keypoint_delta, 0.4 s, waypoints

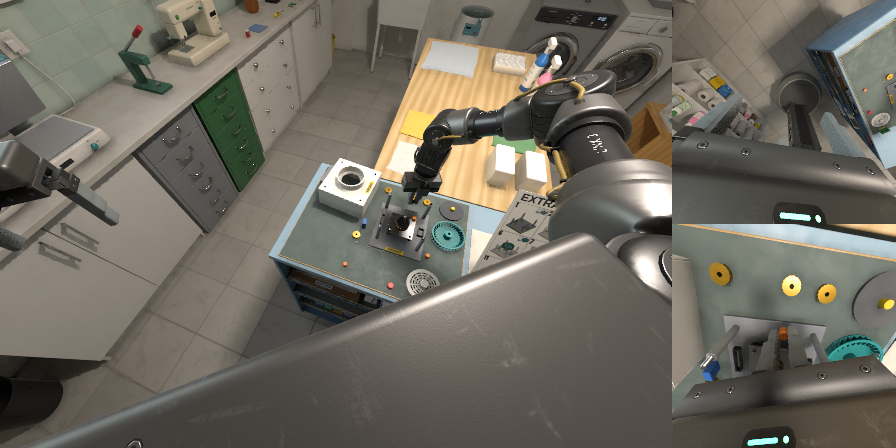R 269 671 517, 0 100 0, 100 0 0, 13. L -386 290 175, 0 100 0, 94 0 34, 110. Base. Head -20 58. Camera 743, 0 85 53, 100 0 0

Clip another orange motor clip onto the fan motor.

R445498471512499499487499499 L499500500501500500501500500 B500500500 E501500
